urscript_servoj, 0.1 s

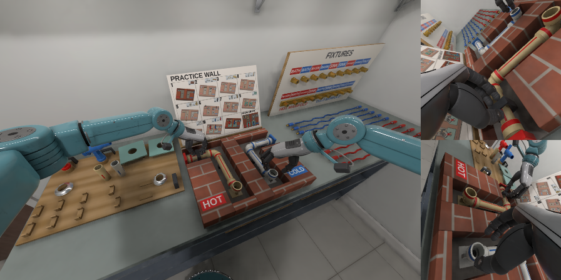R joints 76 67 -74 112 98 -56 -33, 450 -232 97, 2 -1 -100, 33 94 0, 42, tips 15 18 124, 24 75 125, 6 75 125. L joints 88 29 -93 80 99 -44 -25, 559 54 61, 2 -4 -100, -36 93 -4, 16, tips 15 -31 124, 24 -62 125, 6 -62 125. Torso joints 299. Base. Head 0 43. Camera 154 0 509, 73 0 -68, 0 -100 0
servoj([1.3208, 1.1610, -1.2905, 1.9494, 1.7104, -0.9826, -0.5675]) # right
rq_move(143) # right
set_thumb([0.015, 0.018, 0.124]) # right
set_index([0.024, 0.075, 0.125]) # right
set_middle([0.006, 0.075, 0.125]) # right
servoj([1.5383, 0.5074, -1.6305, 1.3993, 1.7193, -0.7635, -0.4320]) # left
rq_move(212) # left
set_thumb([0.015, -0.031, 0.124]) # left
set_index([0.024, -0.062, 0.125]) # left
set_middle([0.006, -0.062, 0.125]) # left
set_torso([0.299])
set_base([0.000, 0.000, 0.0000])
set_head([-0.0016, 0.7512])

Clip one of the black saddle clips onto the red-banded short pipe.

set_middle([0.006, 0.074, 0.125]) # right
servoj([1.5512, 0.5114, -1.6231, 1.4073, 1.7220, -0.7771, -0.4241]) # left
rq_move(251) # left
set_thumb([0.016, -0.043, 0.121]) # left
set_index([0.023, -0.056, 0.124]) # left
set_middle([0.006, -0.056, 0.123]) # left
